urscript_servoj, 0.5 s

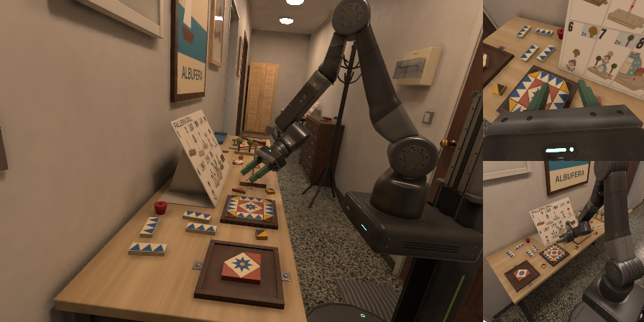R joints 26 40 107 98 39 40, 531 -62 101, 72 35 -60, 45 -89 3, 54. Torso joints 509. Camera 560 724 389, 0 -96 -29, -100 -3 9
servoj([0.4497, 0.6998, 1.8659, 1.7138, 0.6850, 0.7042])
rq_move(130)
set_torso([0.509])

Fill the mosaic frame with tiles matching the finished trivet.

servoj([0.5885, 0.8330, 1.7242, 1.5507, 0.7246, 0.7723])
